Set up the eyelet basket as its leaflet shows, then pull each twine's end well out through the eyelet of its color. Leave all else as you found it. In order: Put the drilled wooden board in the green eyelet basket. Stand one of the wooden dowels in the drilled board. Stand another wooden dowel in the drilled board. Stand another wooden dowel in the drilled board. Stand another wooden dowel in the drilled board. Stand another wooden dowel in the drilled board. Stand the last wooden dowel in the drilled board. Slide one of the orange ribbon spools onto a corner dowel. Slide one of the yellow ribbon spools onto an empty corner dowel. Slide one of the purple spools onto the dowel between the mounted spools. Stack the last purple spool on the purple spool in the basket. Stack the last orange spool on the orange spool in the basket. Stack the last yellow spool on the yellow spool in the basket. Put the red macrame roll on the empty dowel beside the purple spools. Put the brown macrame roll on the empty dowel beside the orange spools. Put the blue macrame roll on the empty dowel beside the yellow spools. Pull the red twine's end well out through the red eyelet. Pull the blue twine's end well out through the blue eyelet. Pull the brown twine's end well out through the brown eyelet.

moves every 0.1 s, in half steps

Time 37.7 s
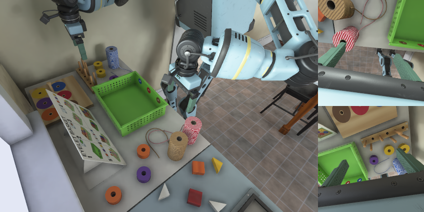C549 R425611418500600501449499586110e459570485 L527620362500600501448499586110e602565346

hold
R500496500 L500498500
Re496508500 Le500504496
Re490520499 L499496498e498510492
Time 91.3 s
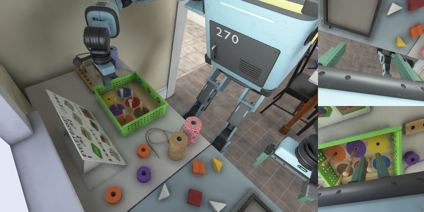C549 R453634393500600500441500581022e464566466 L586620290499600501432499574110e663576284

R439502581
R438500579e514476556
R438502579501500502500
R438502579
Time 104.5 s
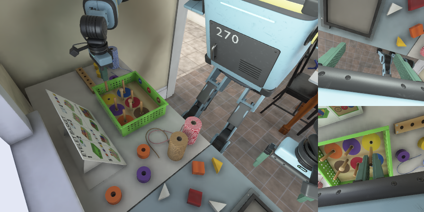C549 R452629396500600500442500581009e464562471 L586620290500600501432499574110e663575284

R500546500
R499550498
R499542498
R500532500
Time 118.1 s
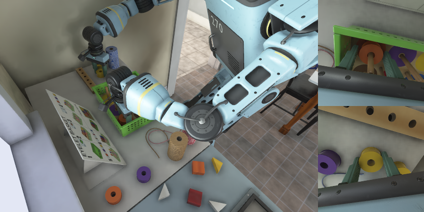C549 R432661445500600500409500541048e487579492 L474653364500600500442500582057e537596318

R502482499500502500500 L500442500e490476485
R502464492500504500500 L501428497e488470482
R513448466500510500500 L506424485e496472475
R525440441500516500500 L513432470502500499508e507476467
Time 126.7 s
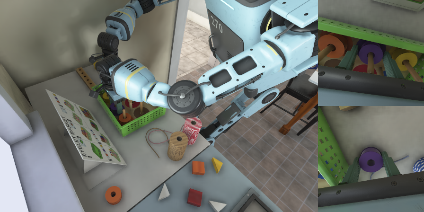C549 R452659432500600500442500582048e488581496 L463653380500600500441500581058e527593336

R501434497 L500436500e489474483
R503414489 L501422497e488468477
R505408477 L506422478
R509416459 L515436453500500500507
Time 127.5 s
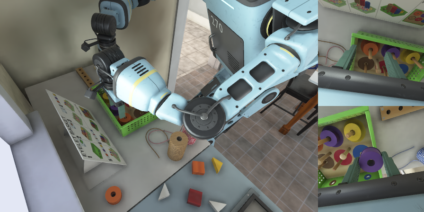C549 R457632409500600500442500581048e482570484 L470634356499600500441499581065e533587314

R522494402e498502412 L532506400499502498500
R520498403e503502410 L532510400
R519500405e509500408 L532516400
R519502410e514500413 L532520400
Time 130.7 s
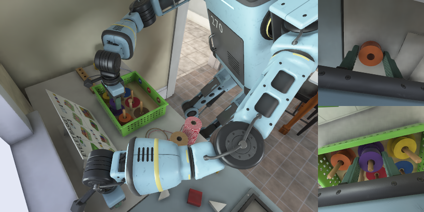C549 R463650379500600500441500581048e489579450 L473661291500600500442500581055e548587297

R500510500500500500509 L500500500500500500495
hold
L500500500500500500495
hold
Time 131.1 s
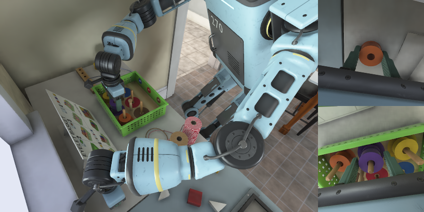C549 R463651379500600500441500581057e490580450 L473661291500600500442500581047e548587297

L500500500500500500495
L500496500
L500480500
R500496500 L502460499
R500480500 L504446498e512476475
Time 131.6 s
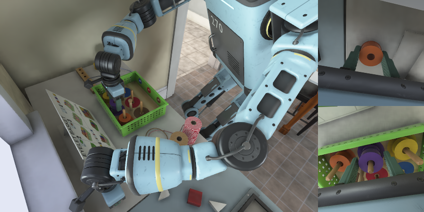C549 R463650379500600500441500581057e490579450 L473656291500600500442500581047e549586296

R501462502e489478508 L512442493
R498442508e482468517 L542456482500500500500
R490430519500500500508e479466528 L570476474
R480444547e478474551 L581488490
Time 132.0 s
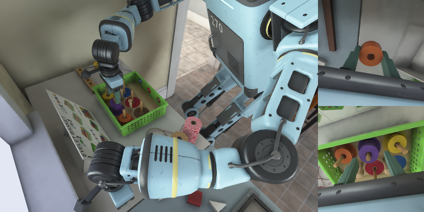C549 R462639381500600500442500581065e486574454 L482647287500600500442500581047e559582287

R467464573 L570484519
R457484589 L531482561
R456494595 L492482591
R456496595 L475480605
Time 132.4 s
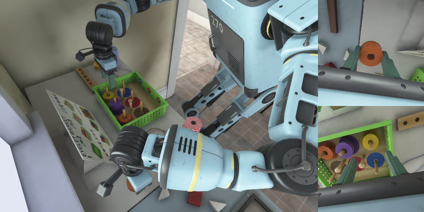C549 R454633400500600500442500581065e482571471 L490643299500600500442500581047e566582284

R455496593e496490573 L473480606
R457494592e499486569 L475480605
R456494595e502488567 L475478605
R456494595e507490562 L475478605
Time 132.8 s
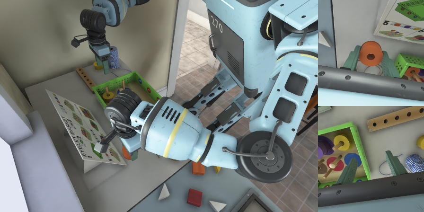C549 R444632420500600500442500581065e482569487 L484638322500600500442500581047e555585291

R457494594e509490559 L475480605
R457496592e509490554 L475478605
R455496593e511490549 L475480605500498500500
R456496595e510490544 L475484605
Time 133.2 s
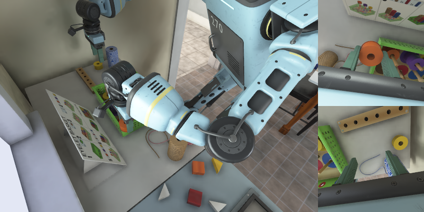C549 R434631441500600500442500581065e484567499 L479634345500600500441500581047e543587302

R457498592 L476486599
R462516585 L483492578
R466532571501502502500 L486494553
R478558544 L494500526
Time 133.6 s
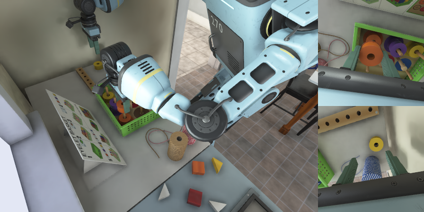C549 R426634460500600500442500582065e487567505 L475632363500600500441500581047e534588314

R492574518
R499566503
R499548498
R500526500
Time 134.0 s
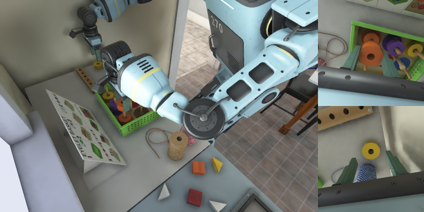C549 R424648462500600500442500582065e487573502 L474632364500600500441500581047e533588315

hold
hold
hold
R500514500 L500512500e501498497
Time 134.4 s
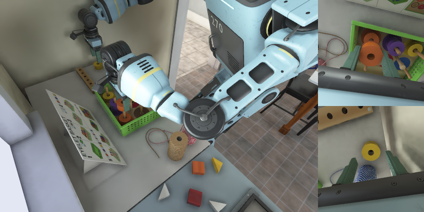C549 R425649462500600500442500582065e487574502 L474632364500600500441500581047e533588315

R500528500 L498524501
R500540500 L498528501
R500544500 L500530500
R500542500e499512482 L500538500
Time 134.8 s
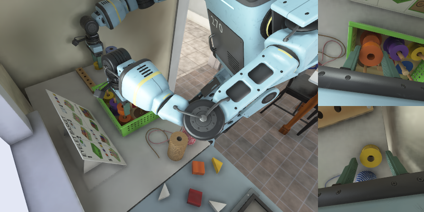C549 R425658462500600500442500582065e488578499 L474639364500600500441500581047e534590315

R500530500500500500495 L500548500
R500516500 L500544500
R500506500500500500495 L500536500
R500500500 L500526500
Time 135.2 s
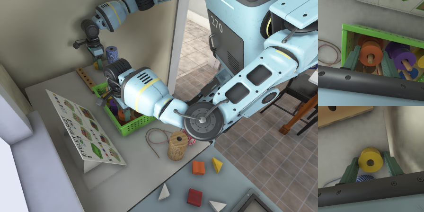C549 R425661463500600500442500582056e488579497 L474648364500600500441500581047e536593317

R500500500500500500495 L500518500500500500510
L500508500500500500509
R500500500500500500495
hold
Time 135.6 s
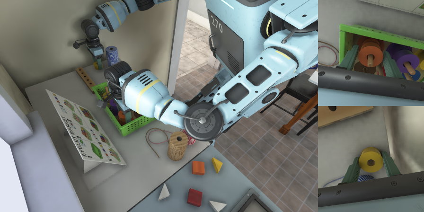C549 R425661462500600500442500582049e488579497 L474649364500600500441500581056e536594317

R500500500500500500495 L500500500
hold
R502496499
R503480496
R505462488 L500496500
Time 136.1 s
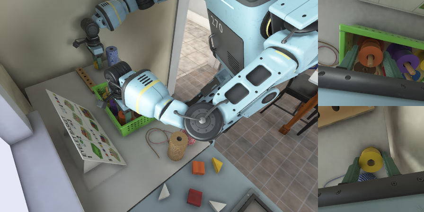C549 R425659462500600500442500582048e488578498 L474649364500600500441500581056e536594317

R516454457 L500482500
R528454426 L500464500
R535456410 L505444497
R538456407e487484473 L514432492500502500500
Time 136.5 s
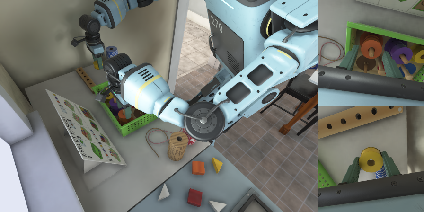C549 R431649446499600500442500582048e486575497 L475640364500600500441500581056e535592316

R538456407e486484466 L537436484500508500500
R539458408499498498500e486488462 L562450476500514500500e529486445
R539460408e487490455 L579466469500516500500e540478431
R536458408e488488449 L587474464500518500500e547470427
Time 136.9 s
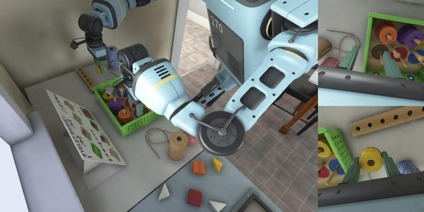C549 R440639425500600500442500581048e483572489 L489630358499600500450500587056e541588304

R536458408e490486444 L591478462499518498500e555476434
R538462407 L589480463501518497500e560484443
R538472407 L590480465501518497500e563484445
R537484409 L590480465499518498500
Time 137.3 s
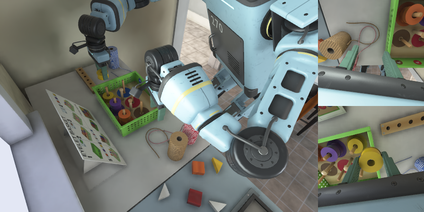C549 R448632404500600500442500581048e482569475 L509625350500600500463500593056e554583290

R529496427 L587480464499518498500
R519504451 L582480467500518500500
R510506476 L565484476502514499500
L543490483499508498500
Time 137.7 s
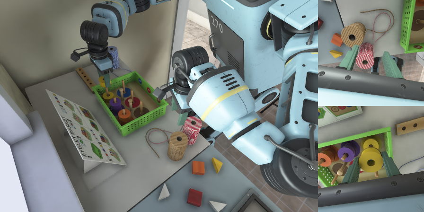C549 R452632395500600500442500581048e483570465 L525621343499600500473500596056e568578281

L520496491499504498500
hold
L500500500
hold
R500502500 L500500500500500500521
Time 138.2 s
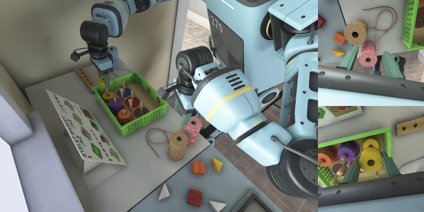C549 R451633395500600500442500581048e483570466 L527620342500600500475500597056e571577280

R500512500 L499500503500494500500
R500524500 L499500507500486500500
R501528502 L500500513500478500500
R501528502 L501500518500470500500
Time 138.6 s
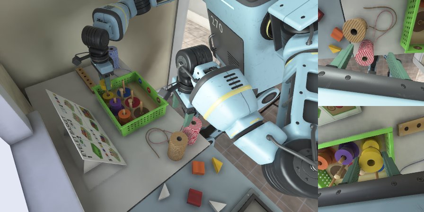C549 R452638395500600500442500581048e483572465 L527620345500600500462500593077e569578281

R498538501 L500500521500466500500
R500550500 L500500521500468500500
R502546499 L499500514500476500500e487500505
R499536498 L500500509500484500500e490490499
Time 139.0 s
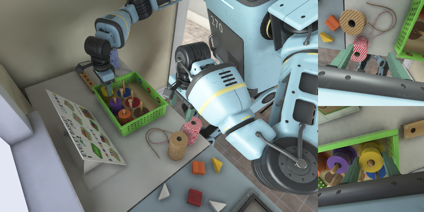C549 R452647395500600500442500581048e485577463 L526620348500600500443500582077e566580283

R499526498 L500500504500492500500
R500518500500500500510
R498508501500500500509 L500500500
hold
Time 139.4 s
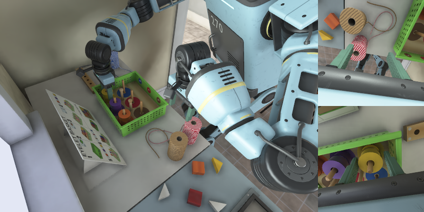C549 R451650395500600500441500581057e486579462 L526620349500600500442500581077e565580283

hold
R502500499
hold
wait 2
R500496500
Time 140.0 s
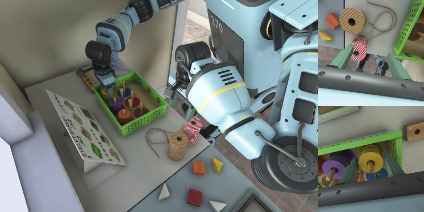C549 R452651395500600500441500581057e486579462 L527621349500600500442500581077e565580283

R500482500
R499464503e490478510
R498444508e484466518
R494430515500500500520
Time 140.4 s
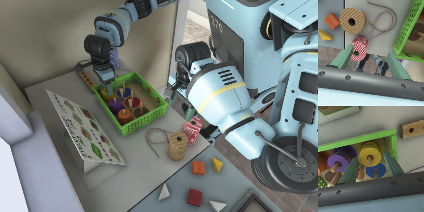C549 R451643396500600500441500581057e484575465 L527621349500600500442500581077e565580283

R484436538500502500500
R474452564500506500500
R468468579500508500500
R464476585500506500500
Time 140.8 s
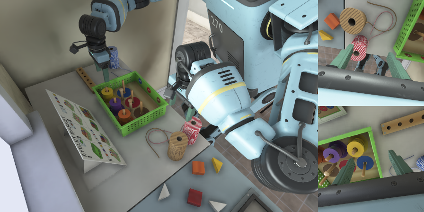C549 R446632408500600500445500583077e482570477 L527621349500600500442500581077e565580283

R463480591500506500500
R463480591500508500500e501480565
R465480590502508499500
R464480588502506499500
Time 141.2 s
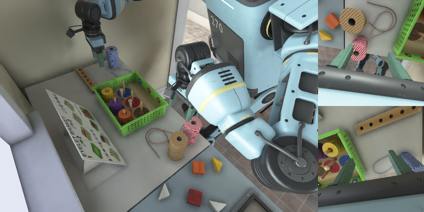C549 R438627428500600500449500586077e482566491 L527621349500600500442500581077e565580283

R464482588500508500500
R465480590500508500500
R465480587500506500500
R467482582500506500500
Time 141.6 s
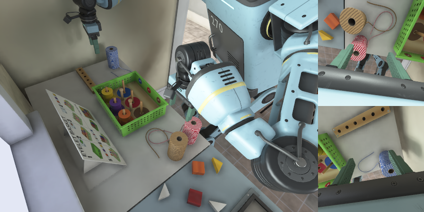C549 R430623448500600500454500589077e485564503 L527621349500600500442500581077e565580283

R474486564500506500500e505484527
R482490542
R491494521
hold
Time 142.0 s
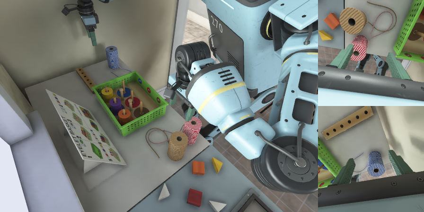C549 R426620458500600500456500590077e486561507 L527621349500600500442500581077e565580283

hold
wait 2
B499501500
B491504499
B478509498
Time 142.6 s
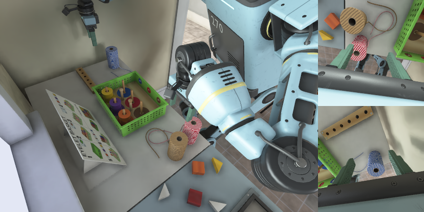C549 R427621458500600500456500590077e488561507 L527621348501600500442501581077e566580283

B467514498
R509494500501502502500 B466515498
B476511498
B491504499
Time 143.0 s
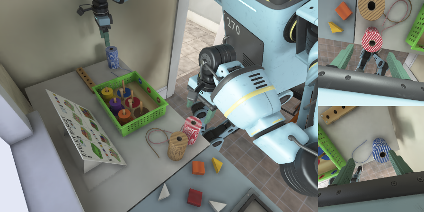C549 R444619457499600500457499590077e502561505 L543620346500600500442500582077e580580281

hold
R492506502
hold
hold
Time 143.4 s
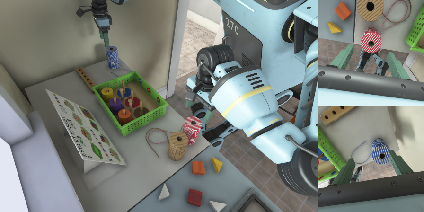C549 R442621457500600500458500591077e502561505 L541621347500600500442500582077e579580281

hold
hold
hold
R500500500
